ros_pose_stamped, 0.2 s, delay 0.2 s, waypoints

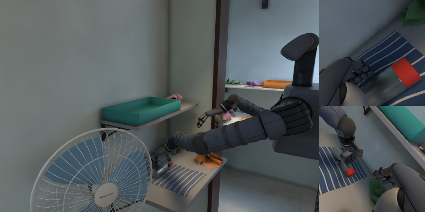R 500 -176 1005, 21 9 -97, 83 51 22, 96, tips 15 -8 124, 21 104 125, 4 104 125, -12 103 122, -28 101 104. L 692 42 800, 0 -1 -100, -100 2 0, 72, tips 15 -3 125, 21 -91 126, 4 -90 125, -13 -91 121, -27 -93 108. Base. Camera 50 1109 1419, 52 -83 -21, -85 -53 0
right_pose: {position: {x: 0.5004, y: -0.1758, z: 1.0048}, orientation: {x: 0.484, y: 0.867, z: 0.092, w: 0.067}}
right_gripper: {position: 0.0960}
right_thumb: {thumb_x: 0.0151, thumb_y: -0.0076, thumb_z: 0.1244}
right_index: {index_x: 0.0211, index_y: 0.1038, index_z: 0.1249}
right_middle: {middle_x: 0.0040, middle_y: 0.1044, middle_z: 0.1253}
right_ring: {ring_x: -0.0125, ring_y: 0.1028, ring_z: 0.1217}
right_little: {little_x: -0.0280, little_y: 0.1014, little_z: 0.1039}
left_pose: {position: {x: 0.6919, y: 0.0424, z: 0.8002}, orientation: {x: 0.700, y: -0.715, z: 0.001, w: 0.003}}
left_gripper: {position: 0.0721}
left_thumb: {thumb_x: 0.0154, thumb_y: -0.0034, thumb_z: 0.1245}
left_index: {index_x: 0.0210, index_y: -0.0908, index_z: 0.1256}
left_middle: {middle_x: 0.0040, middle_y: -0.0903, middle_z: 0.1252}
left_ring: {ring_x: -0.0127, ring_y: -0.0909, ring_z: 0.1214}
left_little: {little_x: -0.0272, little_y: -0.0926, little_z: 0.1079}
base: {forward: 0.0000, left: 0.0000, turn_left: 0.000}

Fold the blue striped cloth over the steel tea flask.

right_pose: {position: {x: 0.5393, y: -0.1440, z: 0.9568}, orientation: {x: 0.499, y: 0.860, z: 0.076, w: 0.075}}
right_gripper: {position: 0.0766}
right_thumb: {thumb_x: 0.0152, thumb_y: 0.0028, thumb_z: 0.1265}
right_index: {index_x: 0.0209, index_y: 0.0951, index_z: 0.1263}
right_middle: {middle_x: 0.0040, middle_y: 0.0986, middle_z: 0.1254}
right_ring: {ring_x: -0.0125, ring_y: 0.0963, ring_z: 0.1216}
right_little: {little_x: -0.0279, little_y: 0.0967, little_z: 0.1063}
left_pose: {position: {x: 0.6916, y: 0.0535, z: 0.8251}, orientation: {x: 0.700, y: -0.714, z: 0.003, w: 0.006}}
left_gripper: {position: 0.0726}
left_thumb: {thumb_x: 0.0155, thumb_y: -0.0032, thumb_z: 0.1245}
left_index: {index_x: 0.0207, index_y: -0.0911, index_z: 0.1255}
left_middle: {middle_x: 0.0040, middle_y: -0.0905, middle_z: 0.1252}
left_ring: {ring_x: -0.0127, ring_y: -0.0914, ring_z: 0.1214}
left_little: {little_x: -0.0278, little_y: -0.0929, little_z: 0.1081}
base: {forward: -0.0001, left: 0.0000, turn_left: 0.000}
